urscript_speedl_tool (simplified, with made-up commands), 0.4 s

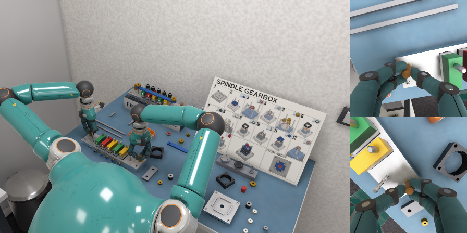R -88 957 931, 0 100 1, 90 0 44, 3, tips 0 -13 145, 12 9 146, -12 7 146. L -328 958 1076, 1 100 0, 69 0 -72, 3, tips 0 10 145, 12 -11 147, -12 -9 146. Base. Camera 1014, 4 62 79, 100 -7 0

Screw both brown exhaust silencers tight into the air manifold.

right: speedl(in_tool([-0.001, 0.003, -0.001, 0.00, 0.00, -0.27]), a=5)
right: rq_move(230)
right: set_thumb([0.000, -0.034, 0.009])
right: set_index([0.000, 0.031, 0.009])
right: set_middle([0.000, 0.033, 0.011])
left: speedl(in_tool([0.001, -0.004, -0.002, 0.01, -0.02, -0.28]), a=5)
left: rq_move(231)
left: set_thumb([0.000, 0.035, 0.010])
left: set_index([0.000, -0.039, 0.010])
left: set_middle([0.000, -0.030, 0.007])
set_base([0.000, 0.000, 0.000])
